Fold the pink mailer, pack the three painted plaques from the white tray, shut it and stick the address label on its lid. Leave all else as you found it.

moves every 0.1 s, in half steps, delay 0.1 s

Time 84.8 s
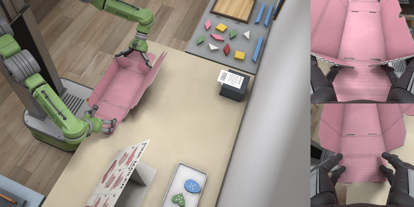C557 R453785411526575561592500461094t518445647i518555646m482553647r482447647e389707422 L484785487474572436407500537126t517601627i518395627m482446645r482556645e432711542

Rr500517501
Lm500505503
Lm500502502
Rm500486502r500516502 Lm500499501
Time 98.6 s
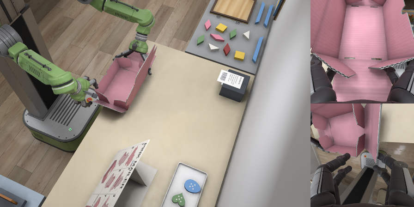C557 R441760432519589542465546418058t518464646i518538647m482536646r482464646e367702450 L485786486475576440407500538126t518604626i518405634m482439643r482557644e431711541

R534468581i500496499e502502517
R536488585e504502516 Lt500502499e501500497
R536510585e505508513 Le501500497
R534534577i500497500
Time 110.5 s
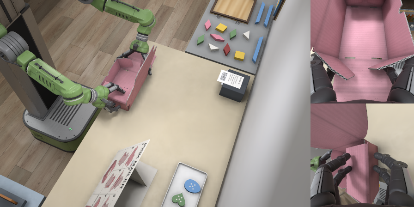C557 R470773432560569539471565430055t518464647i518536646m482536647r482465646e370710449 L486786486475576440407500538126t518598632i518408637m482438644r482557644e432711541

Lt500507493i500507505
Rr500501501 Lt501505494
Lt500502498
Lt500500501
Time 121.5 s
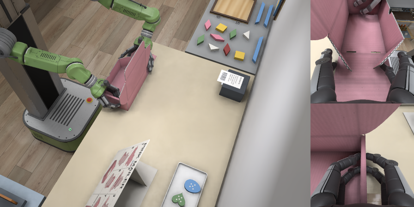C557 R469784433570566472464500407004t519493645i518513644m482513644r482492643e353716461 L489785492469565430408499540126t518590639i518420645m482426643r482554645e440709545

hold
R496502497
R496508496500502496500 L498498501499500498500
R495514494500504496500 L498498501498502496500
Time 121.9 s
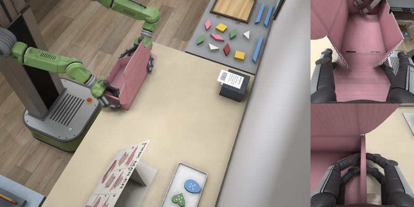C557 R469784433571565472463500407004t519493645i518513644m482513644r482492643e353716461 L489785492469565430408499540126t518590639i518420645m482426643r482553645e440709545

hold
L499500498500500500500
hold
hold
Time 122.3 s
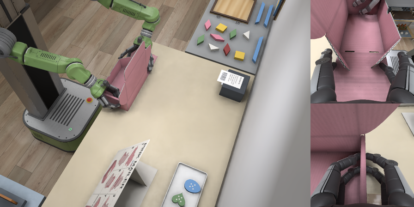C557 R469784432571565472462500407004t519493645i518513644m482512644r482492642e353716461 L489785492469564430409500540126t518590639i518420645m482426643r482553645e440710545

hold
hold
L496500502
L496498502
hold
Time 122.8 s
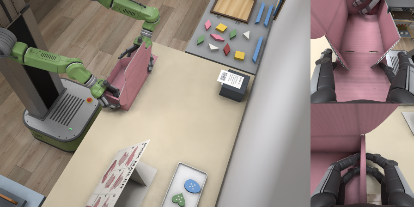C557 R469784432570565472462500407004t519493645i518513644m482513644r482492642e353716461 L488785492469564430409500540126t518590639i518420645m482426643r482553645e440710545

hold
L504496507496500500500t501492504i500503501m500509503r500496501
L507492514492500502500t501479508i500513501m500515503r500492501
L506492513t500475507i500517501m500519503
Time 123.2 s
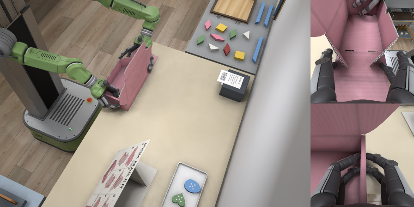C557 R469784432570565471462500408004t519493645i518513644m482512644r482492642e353716461 L489784493469563429409501540126t518585641i518422646m482430645r482551646e440710546

Lt500481504m500515502
L499496503t500488500i500509499m500513500
Lt500492500i500511500m500511500
Lt500492500i500502500m500504500
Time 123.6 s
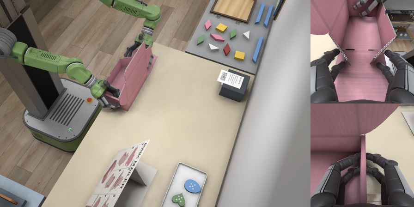C557 R469784432570565472462501407004t519493645i518513644m482512644r482492642e353716461 L490783495469562428409501540102t518559646i518441646m482451646r482545646e441709547

L499500498t500491500i500497500m500504500
L496500493t500489500
L494498487t500500501i500505500m500503500r500496500
L495498489t500499501i500514501m500509500r500490500
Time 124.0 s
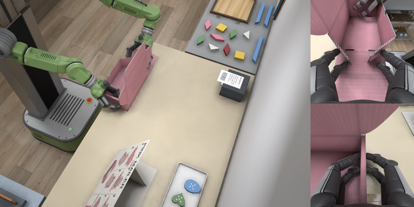C557 R469784432570565471462500408004t519493645i518513644m482512644r482492642e353716461 L489783494469562428409501540095t518549647i518438646m482454646r482545646e441709547

Li500514501
Lt500493499i500511500m500510499r500490499
Lt500493499i500511500m500508499r500491499
Lt500491500i500512500m500504500r500498500
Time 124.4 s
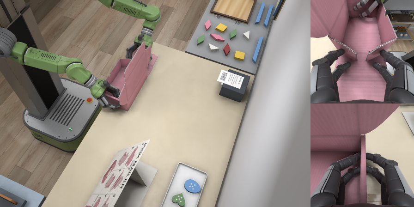C557 R469784432570565472462501407004t519493645i518513644m482512644r482492642e353716461 L489783493469562428409501540082t518548647i518450647m482464646r482534646e440709546

L496500491t500491499i500513499m500507499r500495499
L487500473t500490499i500514499m500507499r500495499
L480500456t500490499i500514499m500507499r500494499
L477498451i500508499m500501500r500500501
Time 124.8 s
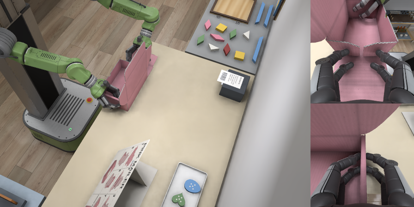C557 R469784432570565472462500407004t519493645i518513644m482513644r482492642e353716461 L487783490468562428409501541059t518538646i518464646m482472645r482528645e439709545

L477500451t500498500i500502500m500496501r500504501
L480500452t500502500i500497500m500493501r500507501
L482500460t500504501i500495501m500493501r500507501
R495512498 L489498479t500504501i500495501m500494501r500506501
